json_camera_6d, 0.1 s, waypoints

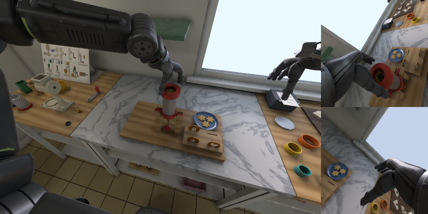R 345 -62 367, 0 70 71, 25 -69 68, 81, tips 13 -10 103, 18 89 104, 3 90 105, -11 90 102, -24 88 86. L 38 -72 445, 0 70 71, -74 48 -47, 81, tips 12 10 103, 20 -88 105, 5 -88 105, -9 -34 55, -18 -33 49. Base. Head 14 46. Camera 1359, 0 -70 -72
{"right": {"position": [0.345, -0.062, 0.367], "rotation": [-0.968, -0.178, 0.174, 0.249, -0.692, 0.678], "gripper": 0.081, "thumb": [0.013, -0.010, 0.103], "index": [0.018, 0.089, 0.104], "middle": [0.003, 0.090, 0.105], "ring": [-0.011, 0.090, 0.102], "little": [-0.024, 0.088, 0.086]}, "left": {"position": [0.038, -0.072, 0.445], "rotation": [0.673, 0.526, -0.520, -0.740, 0.478, -0.474], "gripper": 0.081, "thumb": [0.012, 0.010, 0.103], "index": [0.020, -0.088, 0.105], "middle": [0.005, -0.088, 0.105], "ring": [-0.009, -0.034, 0.055], "little": [-0.018, -0.033, 0.049]}, "base": [0.000, 0.000, 0.000], "head": [0.251, 0.796]}

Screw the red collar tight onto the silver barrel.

{"right": {"position": [0.345, -0.062, 0.367], "rotation": [-0.968, -0.178, 0.174, 0.249, -0.693, 0.676], "gripper": 0.081, "thumb": [0.013, -0.010, 0.103], "index": [0.018, 0.089, 0.104], "middle": [0.003, 0.090, 0.105], "ring": [-0.011, 0.090, 0.102], "little": [-0.024, 0.088, 0.086]}, "left": {"position": [0.038, -0.073, 0.446], "rotation": [0.942, 0.240, -0.233, -0.335, 0.674, -0.658], "gripper": 0.080, "thumb": [0.012, 0.010, 0.103], "index": [0.020, -0.088, 0.105], "middle": [0.005, -0.088, 0.105], "ring": [-0.009, -0.034, 0.055], "little": [-0.018, -0.033, 0.050]}, "base": [0.000, 0.000, 0.000], "head": [0.240, 0.795]}
